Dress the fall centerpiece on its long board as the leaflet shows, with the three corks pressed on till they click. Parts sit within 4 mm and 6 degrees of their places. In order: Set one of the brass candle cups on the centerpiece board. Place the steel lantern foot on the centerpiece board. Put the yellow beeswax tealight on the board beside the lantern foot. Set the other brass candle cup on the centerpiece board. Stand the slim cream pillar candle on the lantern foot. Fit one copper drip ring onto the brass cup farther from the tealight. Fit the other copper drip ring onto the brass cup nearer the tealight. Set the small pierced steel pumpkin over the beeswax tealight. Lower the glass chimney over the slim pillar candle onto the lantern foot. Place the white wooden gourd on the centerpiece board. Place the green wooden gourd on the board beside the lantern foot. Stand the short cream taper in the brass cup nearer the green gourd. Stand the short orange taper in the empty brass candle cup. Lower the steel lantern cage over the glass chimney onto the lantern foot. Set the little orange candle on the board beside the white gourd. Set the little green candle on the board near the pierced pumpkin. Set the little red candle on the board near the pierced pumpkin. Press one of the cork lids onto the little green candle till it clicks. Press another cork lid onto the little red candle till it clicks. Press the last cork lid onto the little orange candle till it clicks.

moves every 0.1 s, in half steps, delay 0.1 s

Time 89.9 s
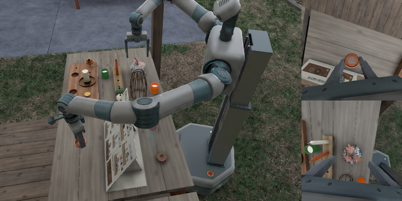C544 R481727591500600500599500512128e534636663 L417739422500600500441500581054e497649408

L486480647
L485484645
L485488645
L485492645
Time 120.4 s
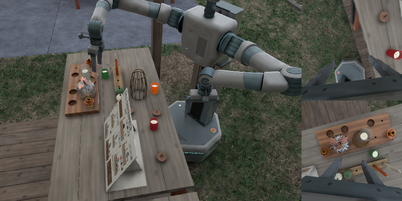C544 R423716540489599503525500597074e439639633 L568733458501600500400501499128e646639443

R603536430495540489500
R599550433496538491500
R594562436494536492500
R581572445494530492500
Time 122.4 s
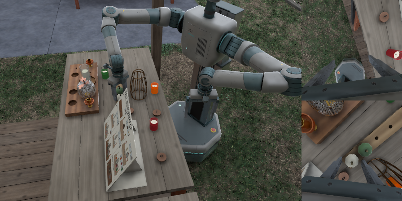C544 R457755517500600500563500578074e440655605 L568733458501600500400501499128e646639443

R497506507
hold
hold
R496496505500500500460
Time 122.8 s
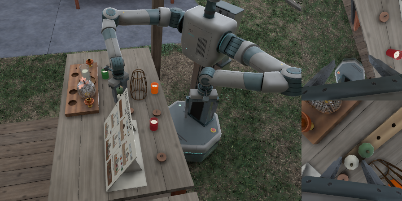C544 R457758517500600500563500578074e440656605 L568733458501600500400501499128e646639443

R498496504500500500460
R498496504500500500460
R498496504500500500490
R496492505500500500490
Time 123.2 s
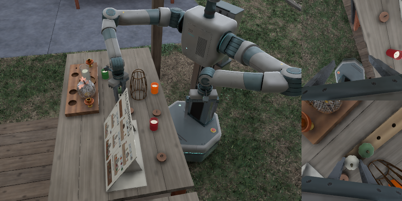C544 R457758517500600500563500578050e440656605 L568733458501600500400501499128e646639443

R496470505500500500490
R497442507
R495404511e520476445
R492380520e519460455
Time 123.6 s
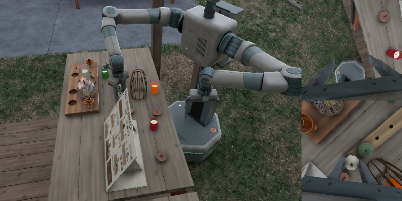C544 R456752517500600500563500578050e440655606 L568733458501600500400501499128e646639443

R480372541
R467384567
R452410595
R440438613
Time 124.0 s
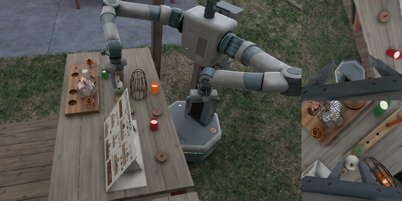C544 R453732524500600500563501578050e440644614 L568733458501600500400501499128e646639443

R431466624e493510542
R426484628e494516543
R422494626
R418496624
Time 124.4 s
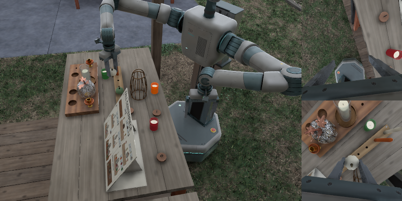C544 R442727544500600500563500578050e439642636 L568733458501600500400501499128e646639443

R413496620
R406496617e498524521
R400496612e498518511
R394496604e497514500
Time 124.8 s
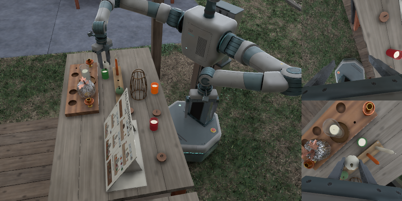C544 R427727564500600500563500578050e440647655 L568733458500600500400500499128e646640443

R390496597
R384496592
R379500585
R375504580
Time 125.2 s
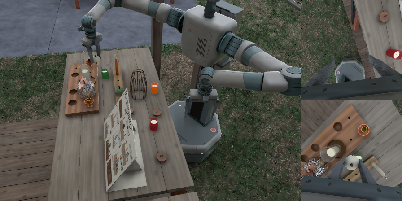C544 R409727579501600500563500578050e442650666 L568733458501600500400501499128e646640443

R374514574
R372522565e474516418
R375538559e472516405
R379550553e470528394
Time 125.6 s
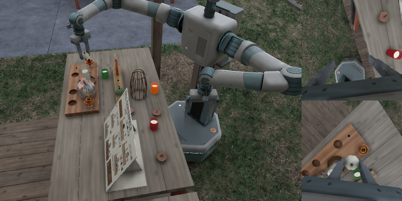C544 R388730592501600500563499578050e442653666 L568733458500600500400500499128e646640443

R391564547e471538389
R407574538e471552386
R435574526
R460568516
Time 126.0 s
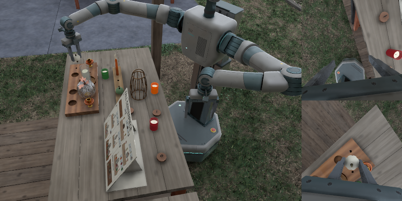C544 R370741599501600500563499578050e439658656 L568733458501600500400501499128e646639443

R481550508
R492532503
R497514502
hold
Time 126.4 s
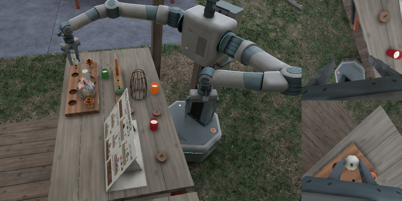C544 R366750600500600500563500578050e437663652 L568733458501600500400501499128e646639443

hold
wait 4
R501498502
hold
hold
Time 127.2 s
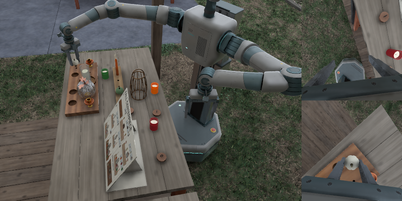C544 R366750600500600500563500578050e437663651 L568733458501600500400501499128e646639443

hold
R499508506
R499520506
R499528506
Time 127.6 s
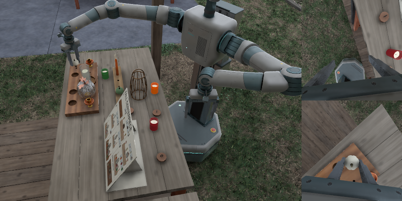C544 R366751600500600500563500578050e437664651 L568733458501600500400501499128e646639443

R499530506
R498528504
R500526503
R500518503
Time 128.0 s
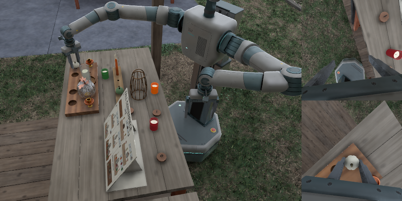C544 R366757600500600500563500578050e437666650 L568733458501600500400501499128e646639443

hold
hold
hold
hold
R501500504500500500518
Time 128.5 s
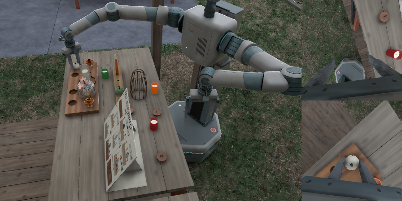C544 R366758600500600500563500578050e437667650 L568733458501600500400500499128e646639443

hold
hold
hold
R498484504
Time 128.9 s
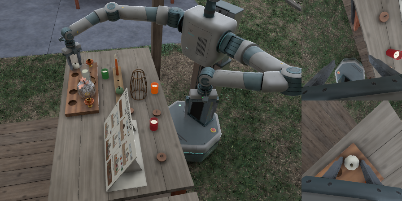C544 R366758600500600500563500578068e437668650 L568733458501600500400501499128e646639443

R498460504
R500426503
R504394502
R517378493
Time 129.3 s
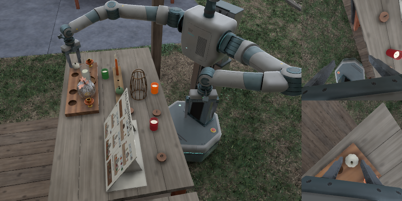C544 R366751600500600500563500578068e437665651 L568733458501600500400501499128e646639443

R537378476e498444470
R559392459
R577412446
R590432437
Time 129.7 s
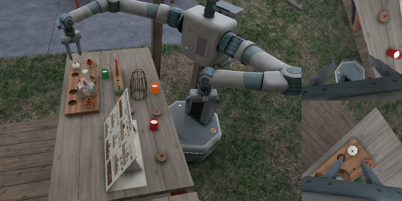C544 R373732595499600500563500578068e439655656 L568733458501600500400501499128e646639443

R599450428
R604464425
R607478422e488478428
R610486420499500498503
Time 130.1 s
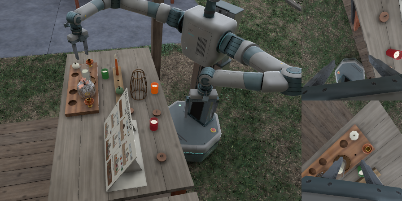C544 R390723582499600501563500578068e440650659 L568733458501600500400501499128e646639443

R610494420
R610498420
R610500420
R610504420
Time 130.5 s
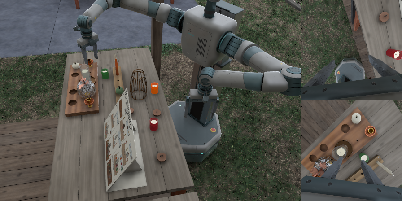C544 R409723568498600500563501578071e440646657 L568733458501600500400501499128e646640443

R610508420e484490369
R607514422e486492358
R607520422e490492353
R605526424
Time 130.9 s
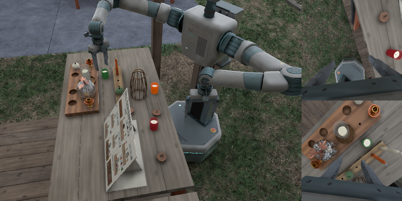C544 R427725553499600501563500578071e439644648 L568733458501600500400501499128e646639443

R604534425
R595544430
R587554439
R567560453
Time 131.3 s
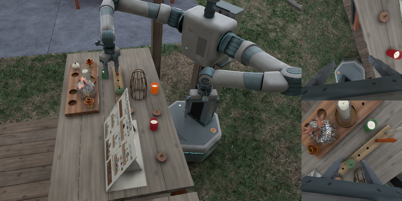C544 R445732540499600501563500578071e438643634 L568733458501600500400501499128e646639443

R547560469
R526550484e505542389
R511534495e505536406
R503518500e506528415
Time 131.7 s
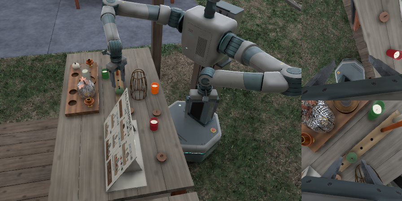C544 R453742534499600500563500578071e438647624 L568733458501600500400501499128e646639443

hold
R496500505
hold
hold
hold
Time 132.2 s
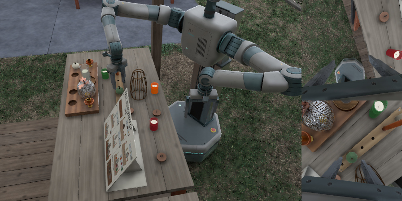C544 R454744533500600500563500578071e438648623 L568733458501600500400501499128e646639443

hold
R495494506
hold
R495494506
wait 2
R499534506
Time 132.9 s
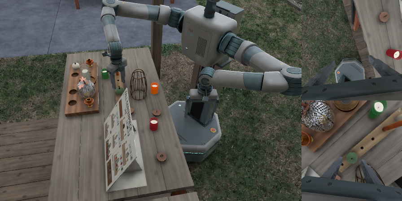C544 R453743533500600500563500578071e438648623 L568733458501600500400501499128e646639443

R500568507
R500580507
R499564506
R498538504
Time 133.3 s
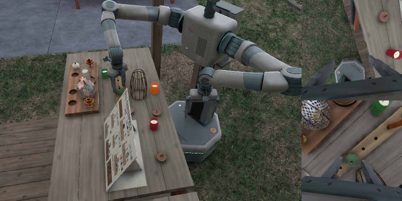C544 R454754534500600500563500578071e437652622 L568733458501600500400501499128e646639443

R499520506
hold
hold
hold
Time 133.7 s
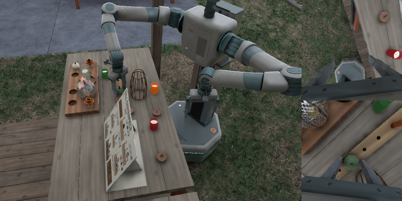C544 R454758533500600500563500578071e437656621 L568733458501600500400501499128e646639443

R496496505500500500460
R496496505500500500460
R496496505500500500460
R496496505500500500490
R496492505500500500490
R496472505500500500490
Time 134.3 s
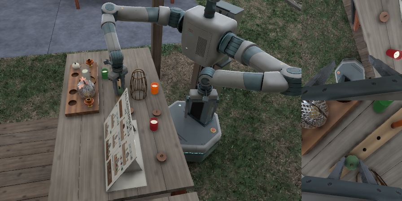C544 R454758533500600500563500578049e437656621 L568733458501600500400501499128e646639443

R496444508e511490436
R484410516
R470390531
R448388548
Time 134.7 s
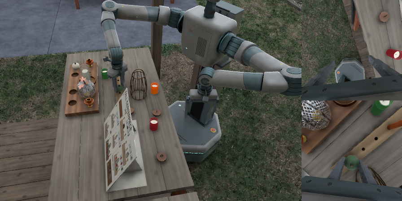C544 R453751534499600500563501578049e437651623 L568733458501600500400501499128e646640443

R431400566
R415418577
R406432586e501492509
R401446589e500498507
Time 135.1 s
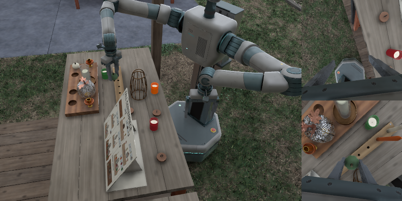C544 R443734543500600499562501578049e438645636 L568733458501600500400501499128e646640443

R399454593e500502503
R397464594e497512500
R396470595e497512495
R394478596e496512491
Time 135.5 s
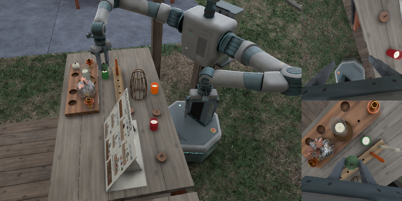C544 R426726558500600499562500578049e440645651 L568733458501600500400501499128e646639443

R393486598e494514485
R394494596e492516479
R397506594e489518471
R409540583e485528462
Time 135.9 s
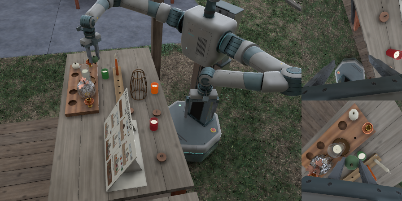C544 R409723573500600499562500578049e441647661 L568733458501600500400501499128e646640443

R426574569e480538451
R448600551e478544445
R467606533
R482594520
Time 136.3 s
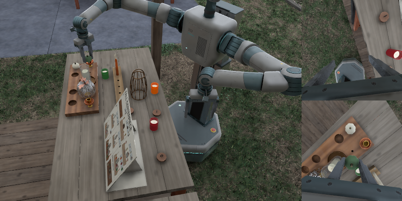C544 R395734585500600500563500578049e441653664 L568733458500600500400500499128e646639443

R491576511
R495552506
R498530504
R499514506
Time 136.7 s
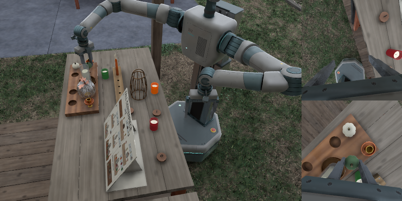C544 R393749587500600500563500578049e441658664 L568733458501600500400501499128e646639443

hold
hold
R498496504
hold
hold
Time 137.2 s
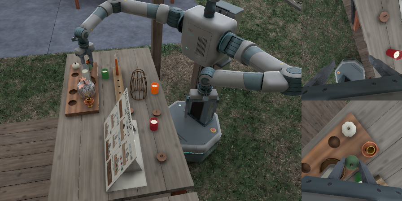C544 R393751587499600500563500578049e440659664 L568733458501600500400501499128e646639443

hold
hold
R500496503
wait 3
R499506506
R500516507
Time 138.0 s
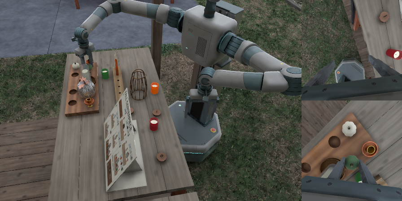C544 R393751587499600500563500578049e440659663 L568733458501600500400501499128e646639443

R500524507
R499526506
R499528506
R498526504
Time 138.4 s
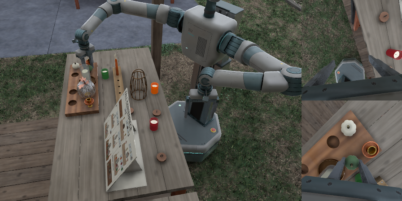C544 R393754587500600500563500578049e440661663 L568733458501600500400501499128e646639443

R499518506
hold
hold
R499500506499500498518
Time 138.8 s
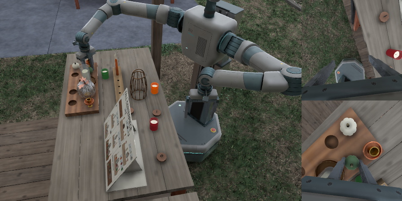C544 R393758587499600500563500578049e440662663 L568733458501600500400501499128e646639443

hold
R498498504
hold
R498490504
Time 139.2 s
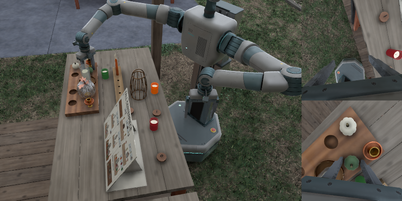C544 R394759587500600500563500578067e440663663 L568733458501600500400501499128e646639443

R498470504
R498444504e486478442
R499408506e489464449
R502382506500498500500e491456453
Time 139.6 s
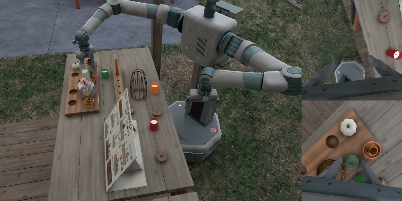C544 R393755587500600499563500578067e440661663 L568733458501600500400501499128e646639443

R516368508500492500500e495458465 Le513536494
R531368513502484499500
R550376519502474499500
R568386523502466499495
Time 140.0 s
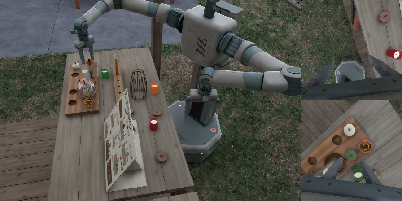C544 R396734588500600499559501580067e442653668 L568733458501600500400501499128e646639443

R583404527500460500500
R593422528502456499484
R597442530500454497500
R598458529500452497489e497482485
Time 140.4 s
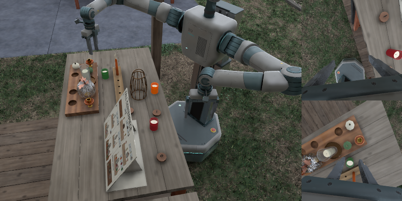C544 R409717591499600499540501591051e447650677 L568733458501600500400501499128e646639443

R597474530500452497500
R597488530500452497500
R594500529500456497500
R587512527500458497500
